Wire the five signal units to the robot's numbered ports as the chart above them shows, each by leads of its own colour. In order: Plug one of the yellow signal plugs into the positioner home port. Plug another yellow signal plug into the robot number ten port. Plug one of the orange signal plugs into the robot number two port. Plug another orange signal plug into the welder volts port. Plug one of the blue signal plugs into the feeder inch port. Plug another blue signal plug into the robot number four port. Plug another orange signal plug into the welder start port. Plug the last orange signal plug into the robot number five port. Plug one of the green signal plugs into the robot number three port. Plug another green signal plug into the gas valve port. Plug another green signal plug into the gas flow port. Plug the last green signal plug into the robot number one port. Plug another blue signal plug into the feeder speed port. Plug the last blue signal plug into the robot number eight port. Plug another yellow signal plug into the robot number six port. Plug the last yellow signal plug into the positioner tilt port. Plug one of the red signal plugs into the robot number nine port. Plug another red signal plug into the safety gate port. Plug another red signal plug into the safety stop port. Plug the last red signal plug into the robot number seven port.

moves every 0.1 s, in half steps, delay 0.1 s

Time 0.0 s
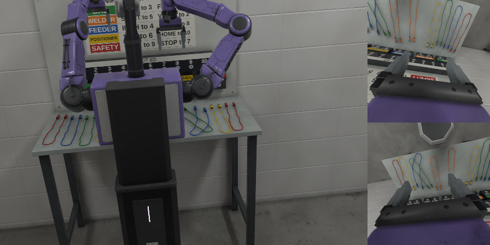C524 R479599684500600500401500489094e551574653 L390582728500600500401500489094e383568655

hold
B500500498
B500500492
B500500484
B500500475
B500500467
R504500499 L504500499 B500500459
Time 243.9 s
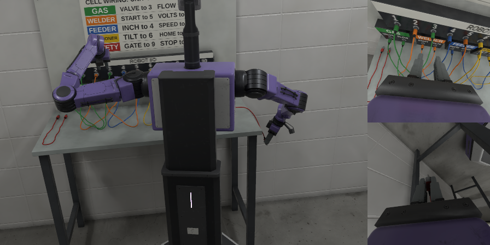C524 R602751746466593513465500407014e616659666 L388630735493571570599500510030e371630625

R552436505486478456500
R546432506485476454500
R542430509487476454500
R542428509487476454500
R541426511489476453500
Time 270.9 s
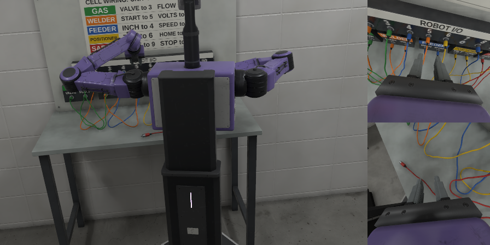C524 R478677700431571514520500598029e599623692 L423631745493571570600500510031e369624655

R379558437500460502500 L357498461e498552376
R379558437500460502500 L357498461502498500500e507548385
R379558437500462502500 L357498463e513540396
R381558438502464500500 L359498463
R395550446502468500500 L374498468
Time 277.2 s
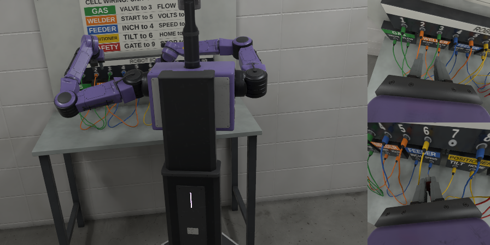C524 R457647748465571561587500549014e558606699 L381630734493571570599500510031e371637626

R521494571500542500500
R522496575500544500500
R520504576500542500500
R517510572502536500500
R510518563502524500500
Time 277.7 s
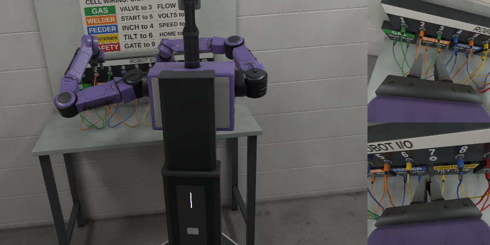C524 R461646764486572568598500520014e547605697 L381630734493571570599500510031e371637626

R506522554502514500500
R503518536
hold
R499504506
hold
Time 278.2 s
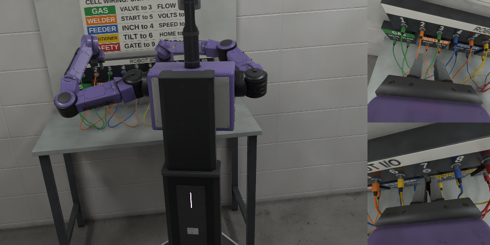C524 R462649773492571570599500512014e542609696 L381630734493571570599500510031e371637626

hold
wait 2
Re500510502
Re501518504
Re503524506
R501500504498500500500
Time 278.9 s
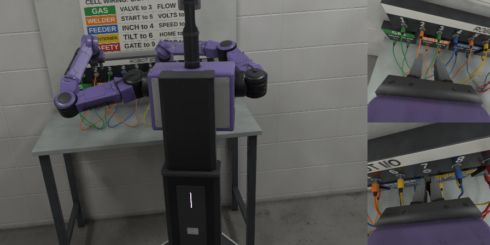C524 R462649773492571570599500512014e542610696 L381630734493571570599500510031e371637626

R500498510496500501500
R499500514496498501500
R497498517
R497500519
R498500521
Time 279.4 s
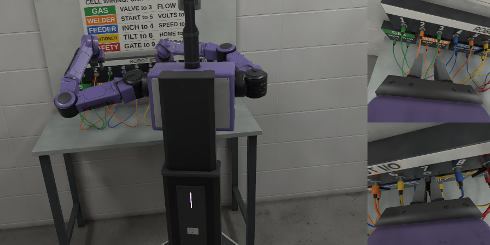C524 R462649774491572569599500512014e540613697 L381630734493571570599500510031e371637626

R498500523
R499500527
R499502527
R498502525
R501502514
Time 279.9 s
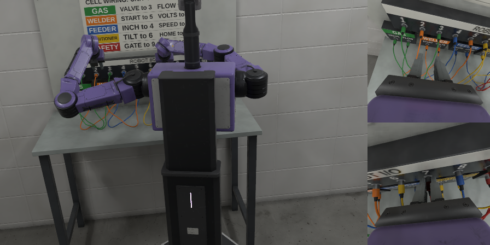C524 R461649777491573567599500512014e537614695 L381630734493570571599500510031e371637626

R500500500
R501500496
hold
hold
hold
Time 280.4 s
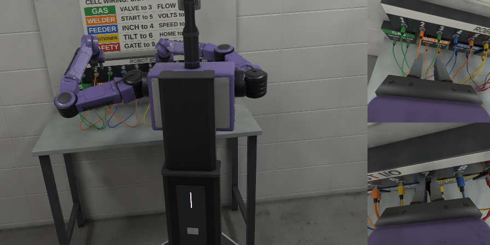C524 R461649777491572569599500512014e538613696 L381630735493571570599500510031e371637626

hold
hold
R501500496500500500515
hold
R502500498
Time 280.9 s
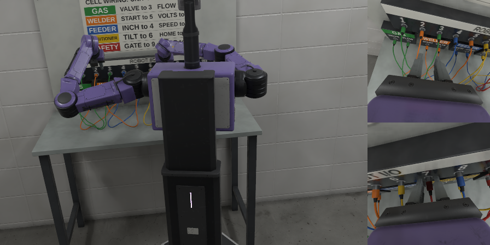C524 R461649777491572569599500513029e539613696 L381630734493571570599500510031e371637626

hold
R502498500
R501488492
R502472479
R507454458e525472504
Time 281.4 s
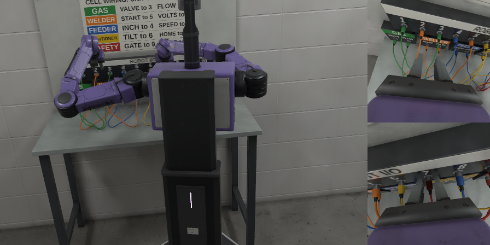C524 R461648776491572569599500513029e539613696 L381630734493571570599500510031e371637626

R508438435500500500511e535460504
R511430415
R513426402500502500513
R513424396
R511424394498502498512
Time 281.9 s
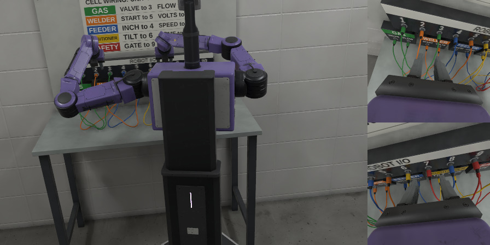C524 R463636762491572569599501512053e546605697 L381630734493571570599500510031e371637626

R511424396498502498500
R511428402498502498504
R510442421
R508456442
R504476467
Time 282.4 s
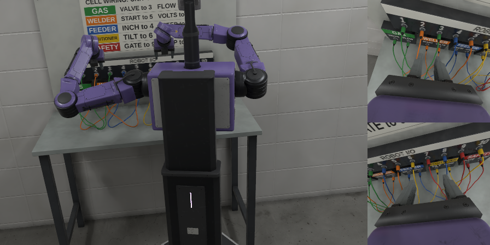C524 R465622743492572569599500511069e552592692 L381630734493571570599500510031e371637626

hold
hold
hold
hold
hold
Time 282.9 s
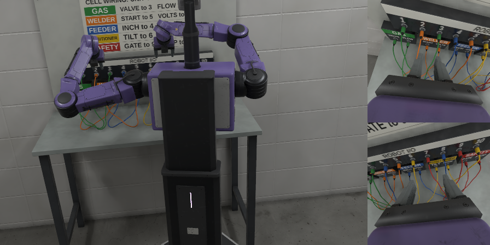C524 R465620741492572569599500511069e552591692 L381630734493571570599500510031e371637626

hold
hold
hold
hold
hold
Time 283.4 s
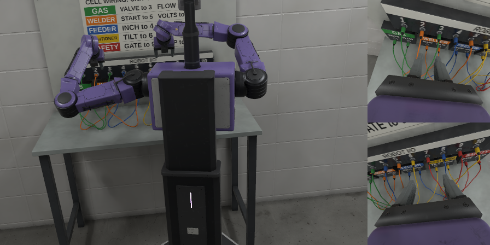C524 R465620741492572569599500511069e552591692 L381630734493571570599500510031e371637626

done
